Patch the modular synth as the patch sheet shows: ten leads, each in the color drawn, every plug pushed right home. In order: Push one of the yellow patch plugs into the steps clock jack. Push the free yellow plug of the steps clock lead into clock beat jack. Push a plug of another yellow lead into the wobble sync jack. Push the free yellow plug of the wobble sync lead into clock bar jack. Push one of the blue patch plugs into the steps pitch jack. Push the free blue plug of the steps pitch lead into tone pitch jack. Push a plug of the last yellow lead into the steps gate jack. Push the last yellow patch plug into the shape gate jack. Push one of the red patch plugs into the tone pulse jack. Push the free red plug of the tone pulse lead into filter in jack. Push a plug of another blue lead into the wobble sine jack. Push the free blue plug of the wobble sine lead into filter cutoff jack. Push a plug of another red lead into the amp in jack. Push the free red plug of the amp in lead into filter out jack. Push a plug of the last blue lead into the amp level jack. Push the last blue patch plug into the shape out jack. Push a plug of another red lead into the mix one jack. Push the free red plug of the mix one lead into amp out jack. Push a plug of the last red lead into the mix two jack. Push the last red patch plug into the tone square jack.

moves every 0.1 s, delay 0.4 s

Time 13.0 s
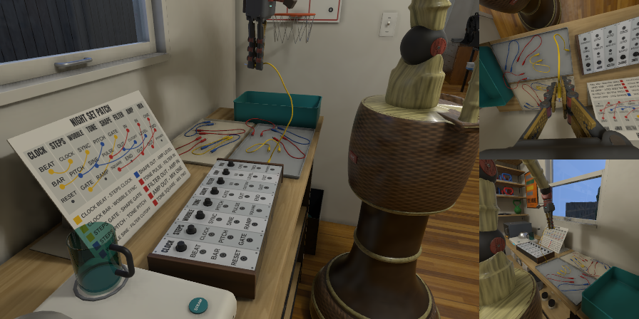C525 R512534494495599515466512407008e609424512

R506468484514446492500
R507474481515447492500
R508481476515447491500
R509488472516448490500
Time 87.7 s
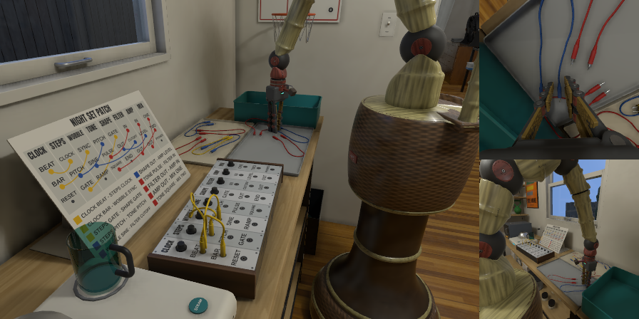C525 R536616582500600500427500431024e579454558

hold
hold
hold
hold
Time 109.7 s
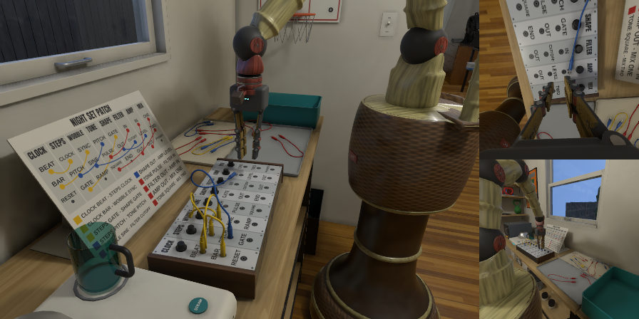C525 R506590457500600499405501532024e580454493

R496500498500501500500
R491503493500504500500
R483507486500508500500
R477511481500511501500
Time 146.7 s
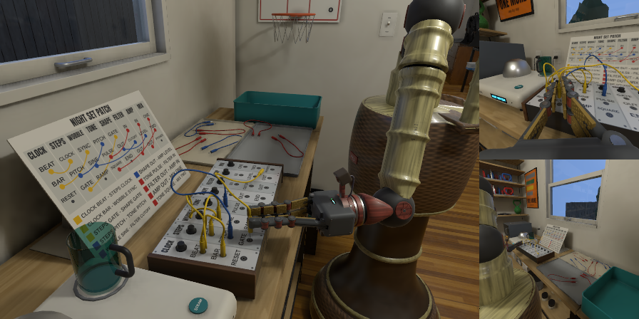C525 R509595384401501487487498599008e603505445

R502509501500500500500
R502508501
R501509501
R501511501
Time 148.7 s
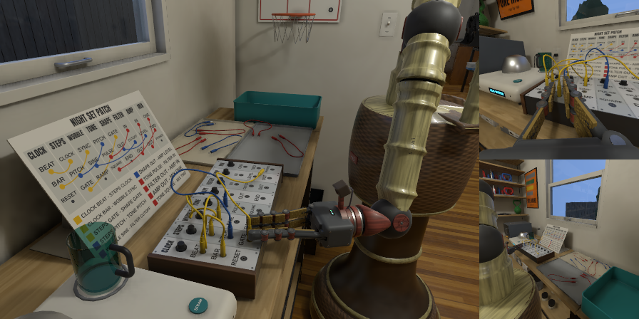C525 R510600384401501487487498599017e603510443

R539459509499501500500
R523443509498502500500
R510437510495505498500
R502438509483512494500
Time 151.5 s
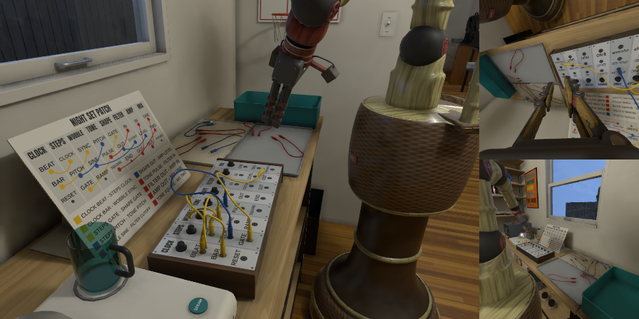C525 R521559446487590542439526425024e602460485

R497522519484547506500
R498532513484547505500
R499539509486544504500
R500541505490531503500
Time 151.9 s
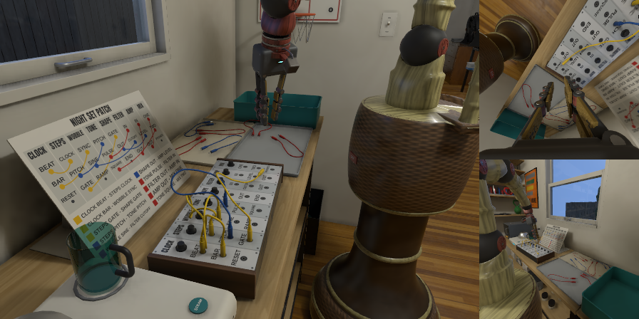C525 R518563456498597524405506468024e601458493

R501536502494517502500
R502526500
R502514501
R501504501
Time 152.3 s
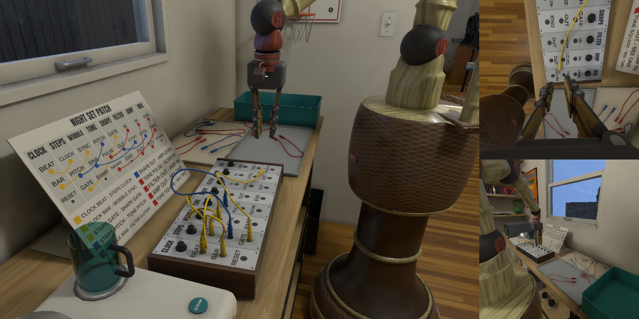C525 R517580461501600502406500534024e600462501

hold
hold
hold
R499503496
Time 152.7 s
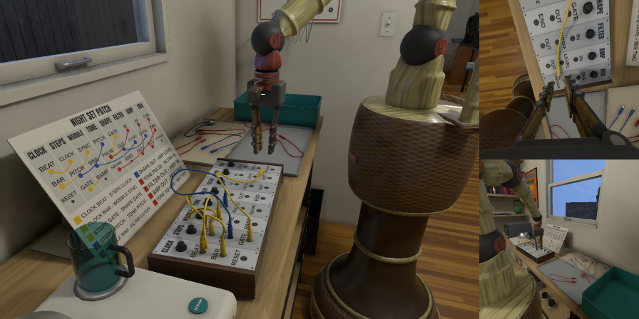C525 R517588461500600500408500539024e598464500

R496509490
R493518483
R492525480
R495526484
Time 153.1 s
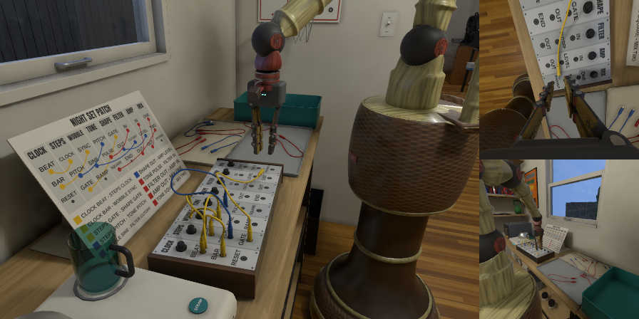C525 R517588460500600500408500539024e598465500

R498522492500501501500
R500514499
R502507501
Re500514500
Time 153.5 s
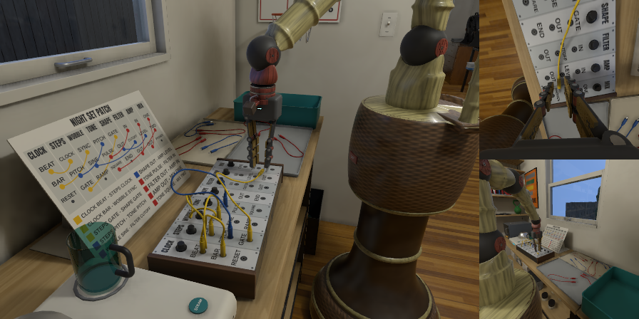C525 R514598452501600501408501539024e591471494

Re500514500
hold
R501502501500500500476
hold
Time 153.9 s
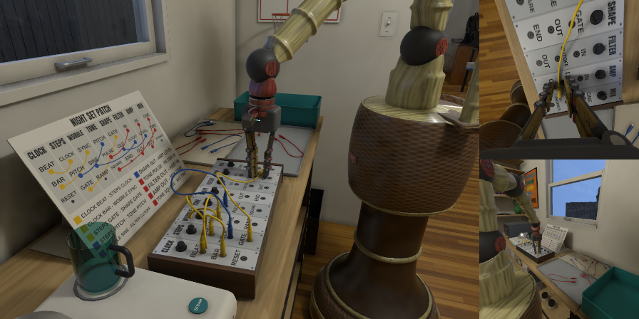C525 R513602452500600500408500539024e590473494

hold
hold
hold
R501501502
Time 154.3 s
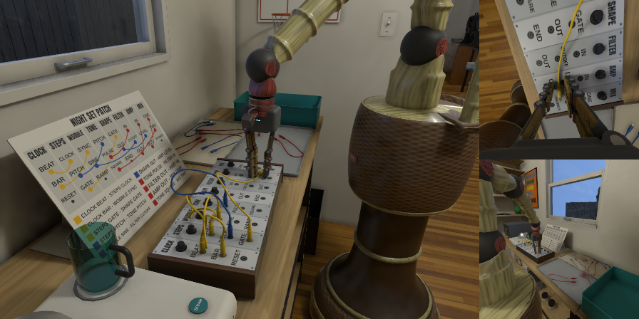C525 R513602452500600500408500539024e590474494

hold
hold
hold
hold
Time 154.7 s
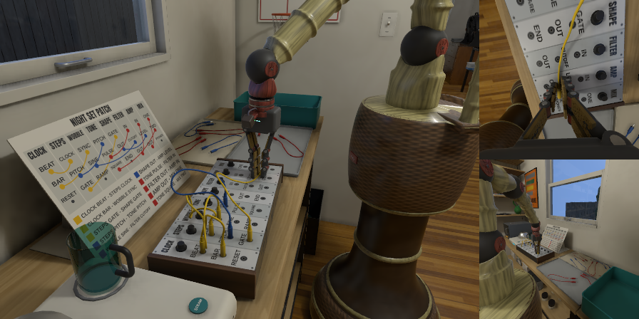C525 R513602451500600500408500539009e590475494

hold
hold
R502493501
R501483501500498500500
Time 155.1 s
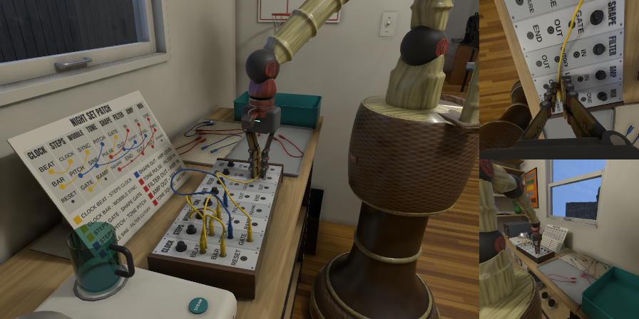C525 R513602452500600500408500540008e590475494

R500464498500491500500e506490502
R499452497501481500500e508486502
R498456496502467500500e505489499
R497468495503454500500e500493496
R497480495504448500500e497498494
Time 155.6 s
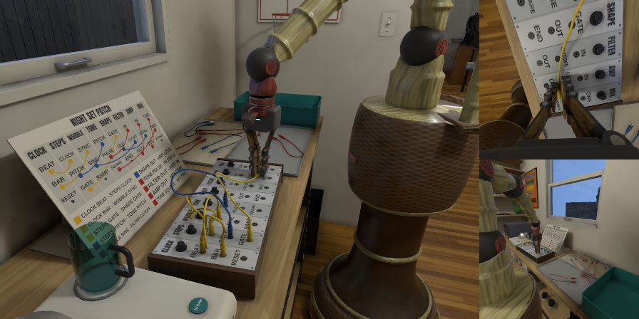C525 R513600452500600500408500539008e591473494

R496483495504447500500
R496484496503447499500
R497483496503447498500
R496483495504447498500
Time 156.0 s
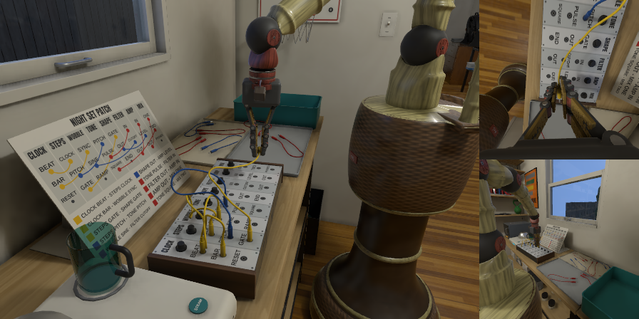C525 R512583449498600503401499487008e595467495

R495484494504447499500e495500493
R495485493505447498500e496501493
R495485493505447498500e495502493
R494485492505447497500e494501492
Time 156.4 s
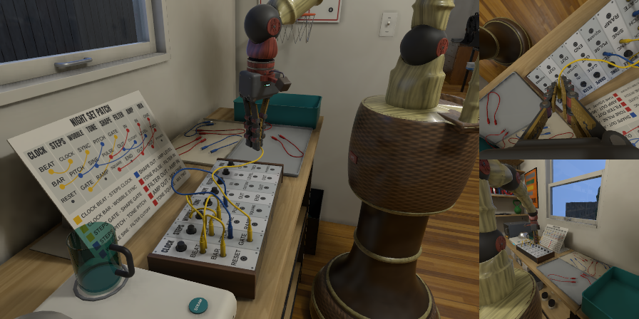C525 R510578447497600505430502429008e595465494

R495487492505447497500e494502492
R494486491505447497500
R494487492506447496500
R493487492506447496500
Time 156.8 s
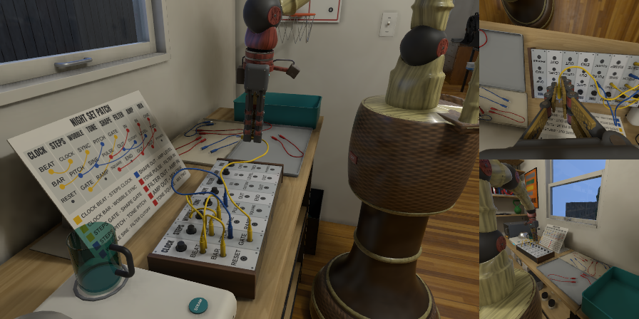C525 R508571444494599509507509401008e594464491

R493487491506447496500
R494487491507447496500
R494486492507447495500e492503490
R494486492507447495500e493504491
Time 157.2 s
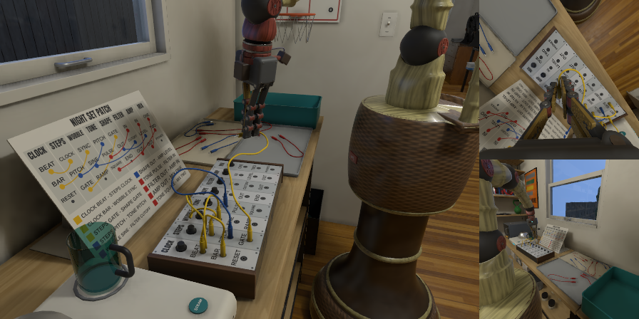C525 R505567440492599511567513427008e593464489

R494487491508448495500e494505490
R494488491509450497500
R493489491511454500500
R491491491516466511500
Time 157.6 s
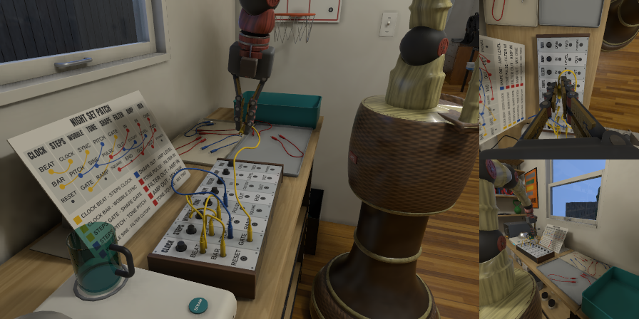C525 R502562436489599513599511494008e592463486

R491496491520478524500
R493502491521484532500
R495507493520485534500
R497512496520485534500
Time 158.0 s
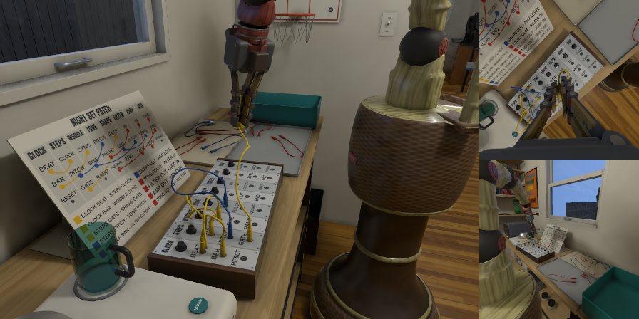C525 R498558431481596518575503566008e593462481

R498513499519485535500
R499514500519485535500
R500516501519486534500e502543483
R502524500519486532500e490546476
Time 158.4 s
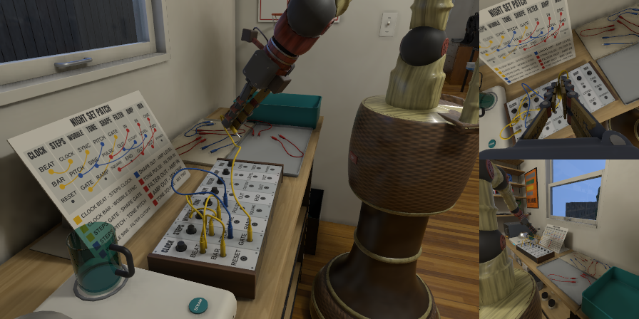C525 R495559428443576532557509582008e601466478

R503535499516487528500e482549471
R505547498510491518500
R506553499503496508500
R509545501
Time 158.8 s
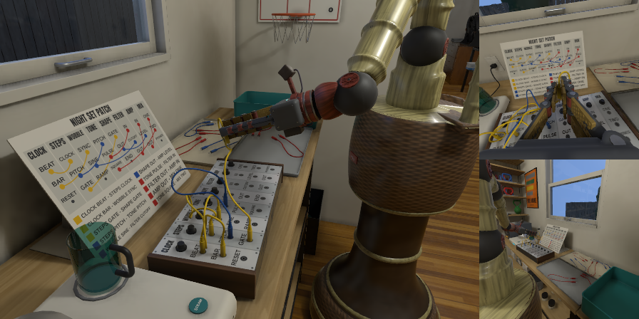C525 R494566427408525530533506594007e605484471

R510531501
R508516501
R505508502
R502502501
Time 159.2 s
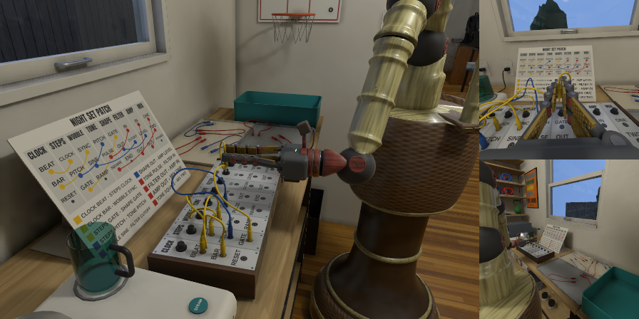C525 R495583426403501522522500597008e600499464

hold
R501499501
hold
hold
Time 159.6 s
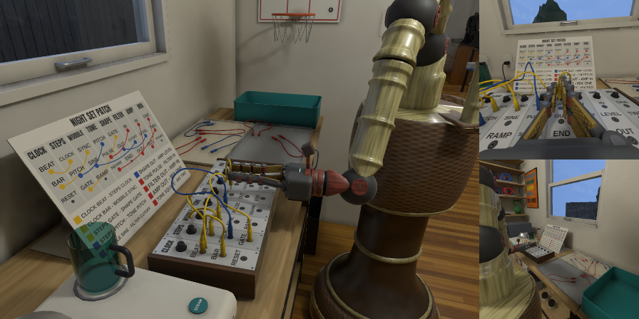C525 R498592426402501522522500598008e600505461

R502501502501500501500
R502504502503500501500
R502506502
R501504501
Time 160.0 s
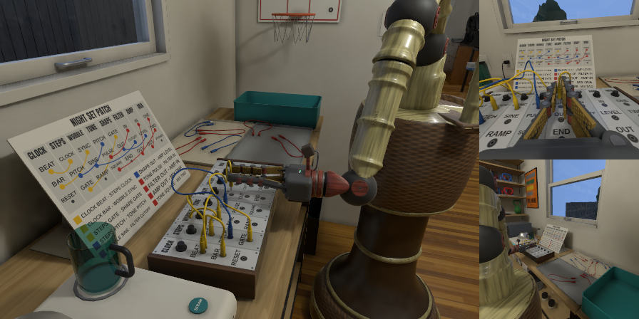C525 R498593426402501522522500598008e600506461

R501504501
R501504501
R501505501
R501507502
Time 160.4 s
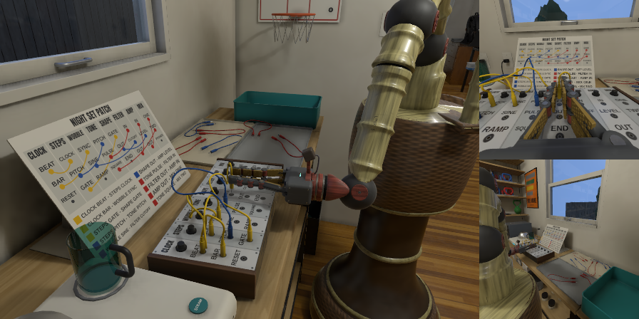C525 R498595426402500522522498598008e599508460

R501508502
R502508502
R501510502
R501512502
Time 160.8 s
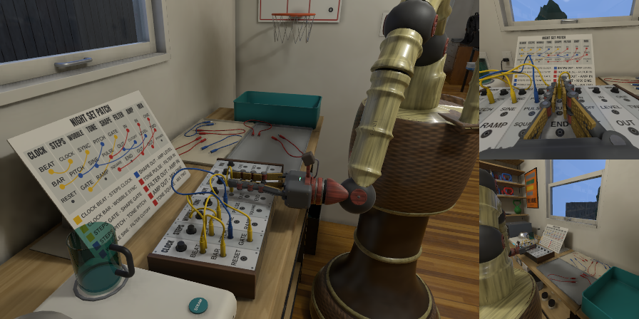C525 R498597426402499522522498598008e599510459

hold
R502508502
hold
hold
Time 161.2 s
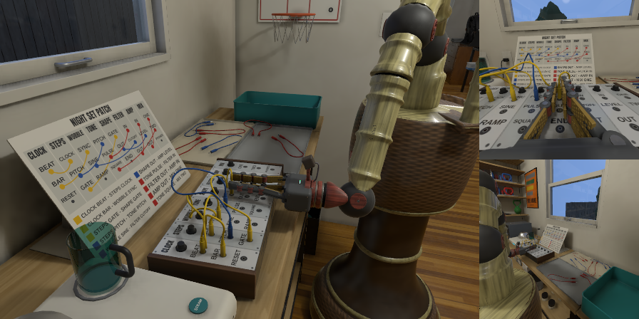C525 R498599426403498522522498597008e598513458

R502504502
R502500502500499497510
R502500502500499498509
hold
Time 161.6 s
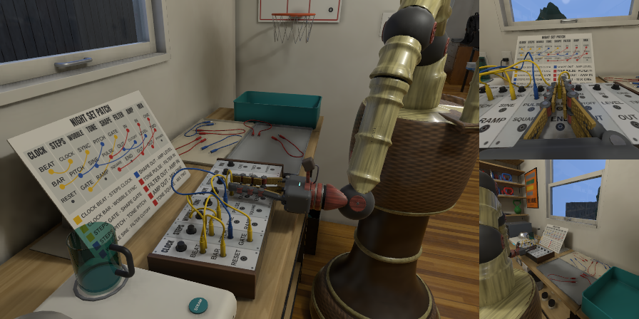C525 R498599426403498522522498597008e598513458

hold
hold
R502496502
R502497501
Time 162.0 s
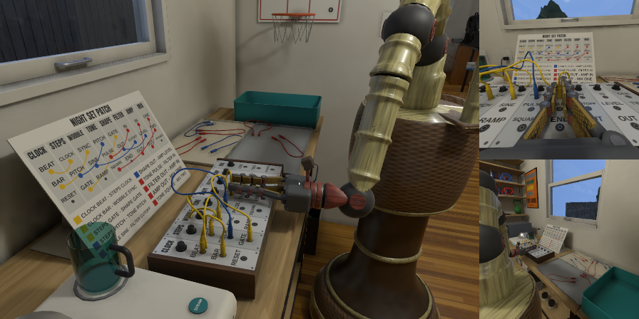C525 R498600426402499522522498598010e598512458

R507497500
R515498498
R532497493
R548495489
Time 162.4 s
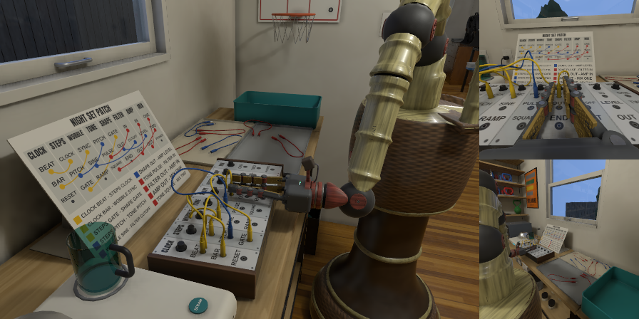C525 R499600426402499521521498598017e598512459

R559491487
R559486490500501500507
R544467500
R525448512499501500500
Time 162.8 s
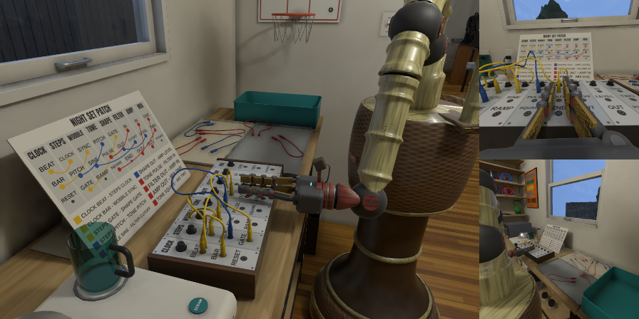C525 R510599424402500521521498598017e605509457

R512437522496505498500
R508438528492511496500
R506450537486520494500
R505465547480528492500
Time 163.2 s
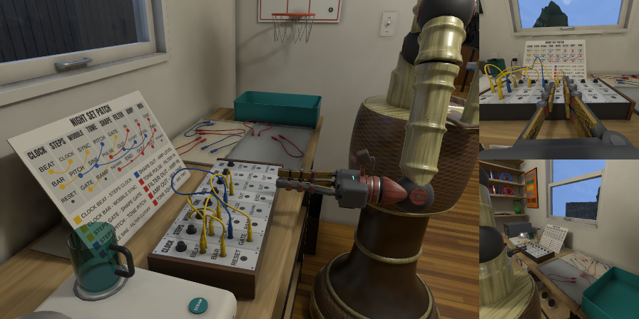C525 R529588423402500521521498598017e616497458

R503484553477533492500
R503498554475535493500
R502507556475537496500
R502508555474537498500
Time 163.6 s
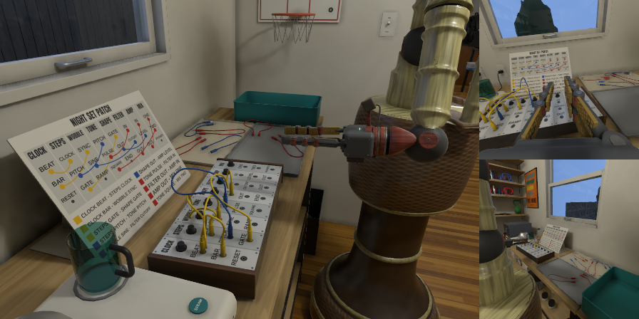C525 R531569435408511538539509592024e619480467

R503509555475538501500
R503509555475538503500
R503510554476539505500
R503509554476540506500
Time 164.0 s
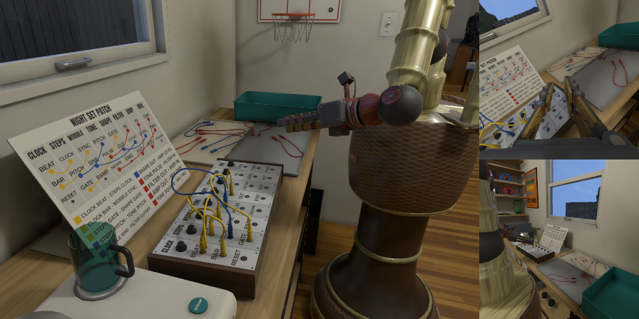C525 R531570459441541569580532550024e613470477

R503509553478540508500
R502508552479540509500
R502509552481541510500
R502509552482542512500
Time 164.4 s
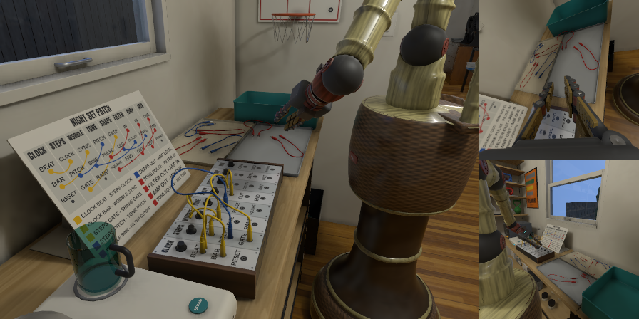C525 R532574479473561574590544496024e608467485

R502510551484543513500
R502509551485543513500
R502509551486544513500
R501509551488544514500
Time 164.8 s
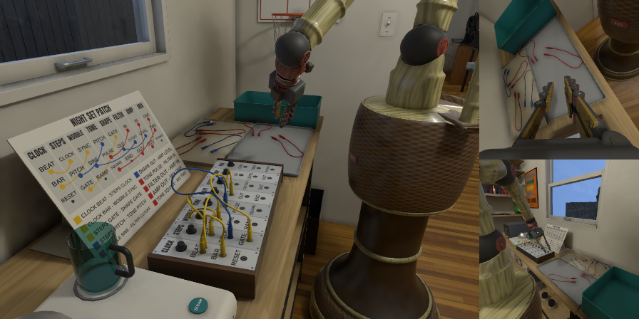C525 R532579500504581559564543436024e604462499

R500508551489545515500
R501508552490545515500
R501509553491545515500
R501510553493545514500
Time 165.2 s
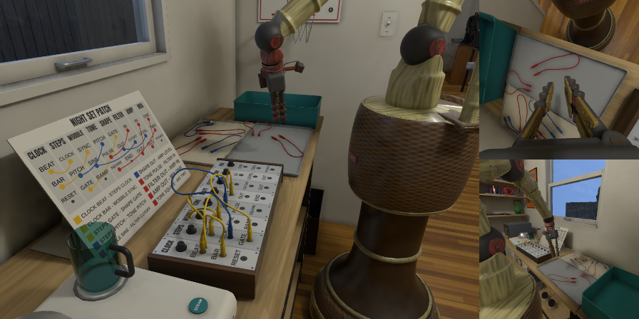C525 R531583521518593532505532405024e605460513

R500514555495540512500
R500519555496532510500
R500525542498519506500
R500527526500508503500
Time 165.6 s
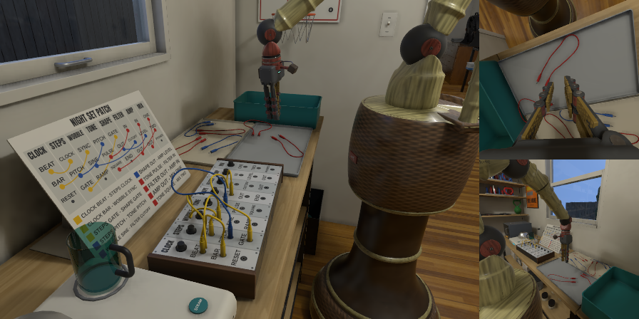C525 R531588542511599507441512421024e609459525

R501521510
R502513502
R502504498501499500500
R502501498
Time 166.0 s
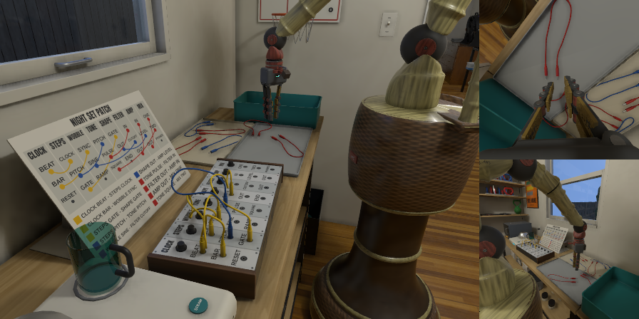C525 R530596561500600499413500450024e608462534

hold
hold
hold
hold
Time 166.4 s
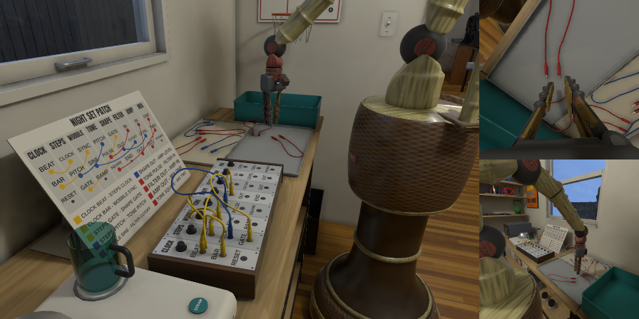C525 R530602563500600499413500451024e606465536

R501499498
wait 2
R500498499
hold
R501499499
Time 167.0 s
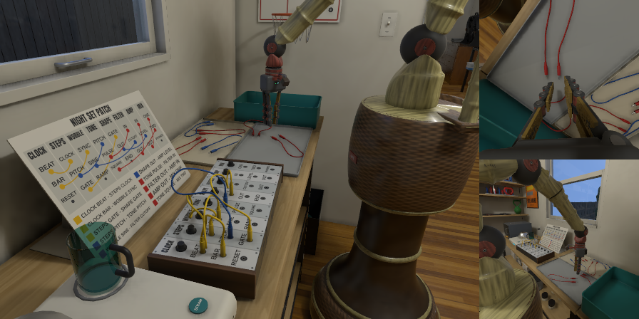C525 R530602563500600499413500450024e605465535

R504503495
R507508490
R510517484501500500500
R512524480
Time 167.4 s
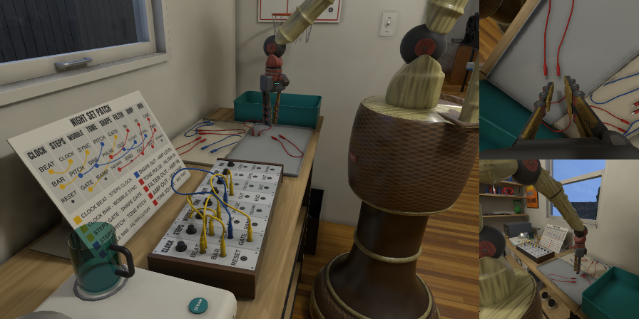C525 R530602562500600500413500450024e605465535

R510526484
R506522491500500501500
R503514497
R502508499
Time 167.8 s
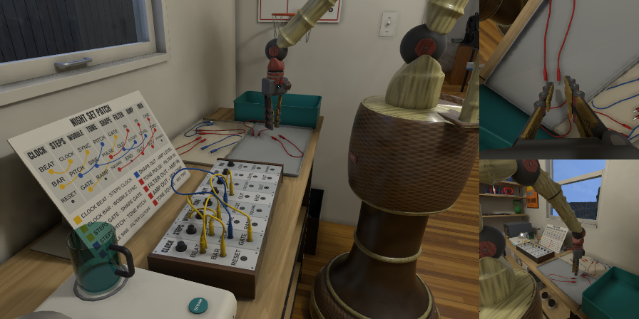C525 R532606559500600500413500450024e605466534

hold
hold
hold
R500500500500500500490
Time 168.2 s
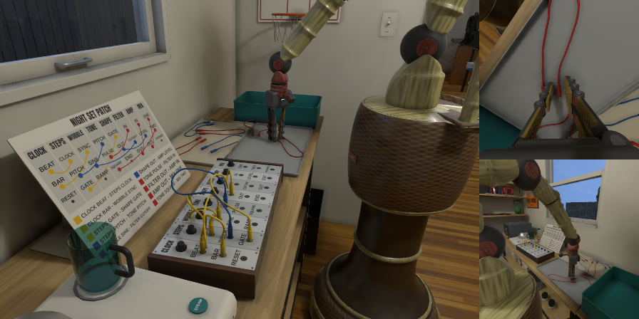C525 R535616554500600500413500450024e603470534

R500500500500500500490
R501500500500500500490
hold
hold
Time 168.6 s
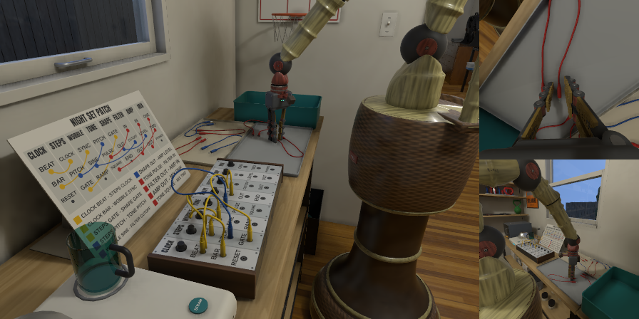C525 R535616554500600500413500450024e603470534

R501500501500500500481
Re478482506
Re479482506
R501499500
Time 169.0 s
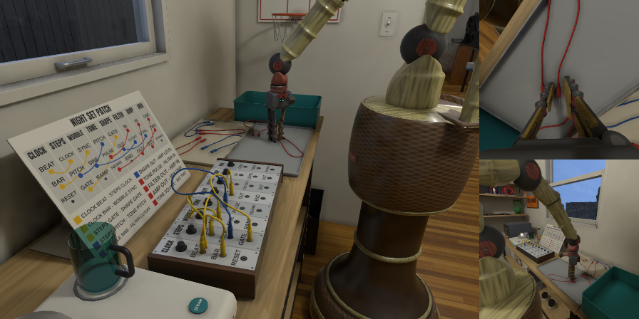C525 R535616554500600500413500450018e603470534

hold
Re485487504
hold
Re488490503
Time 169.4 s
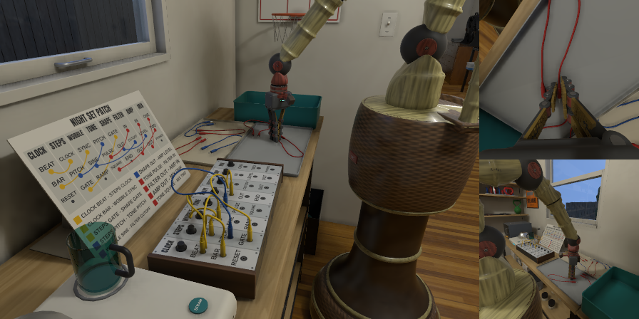C525 R534616555500600500413500450008e601469534

hold
Re493495501
hold
hold
